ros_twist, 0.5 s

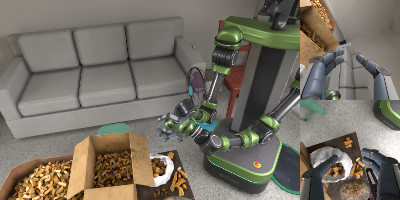R 536 -302 149, 0 0 -100, -56 83 0, 57, tips 0 -38 145, 12 36 147, -12 36 147. L 687 -282 386, 33 -94 -12, -33 -24 91, 29, tips 0 24 145, 12 -22 146, -12 -22 146. Camera 1285 126 1078, -63 -48 -60, -58 81 -5

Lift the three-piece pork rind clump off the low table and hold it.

right_twist: {linear: {x: 0.001, y: 0.001, z: -0.090}, angular: {x: 0.00, y: 0.00, z: 0.00}}
right_gripper: {position: 0.058}
right_thumb: {thumb_x: 0.000, thumb_y: 0.000, thumb_z: 0.000}
right_index: {index_x: 0.000, index_y: 0.000, index_z: 0.000}
right_middle: {middle_x: 0.000, middle_y: 0.000, middle_z: 0.000}
left_twist: {linear: {x: 0.000, y: -0.001, z: -0.090}, angular: {x: 0.00, y: 0.00, z: 0.00}}
left_gripper: {position: 0.029}
left_thumb: {thumb_x: 0.000, thumb_y: 0.000, thumb_z: 0.000}
left_index: {index_x: 0.000, index_y: 0.000, index_z: 0.000}
left_middle: {middle_x: 0.000, middle_y: 0.000, middle_z: 0.000}
